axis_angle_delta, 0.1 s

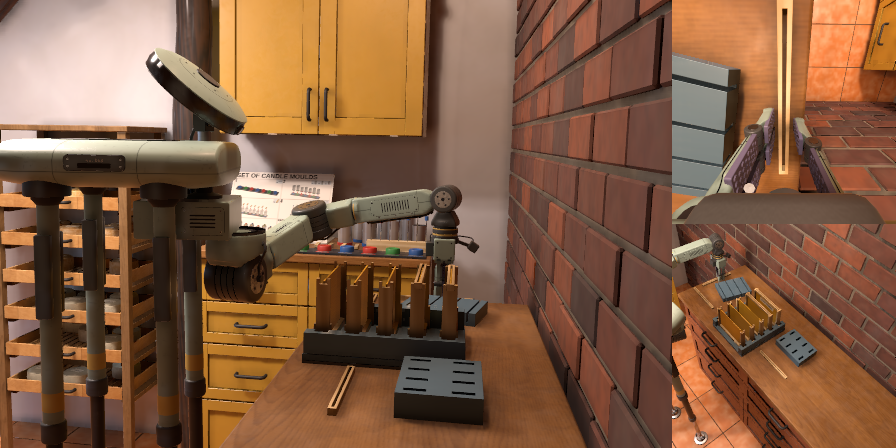R 724 207 20, 0 0 -100, 17 99 0, 24. Base. Camera 439 -1553 411, 1 99 -12, 100 0 2

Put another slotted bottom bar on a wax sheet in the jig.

position: 0.0 0.0 0.0; gripper: 0.0
base: 0.0 0.0 0.0
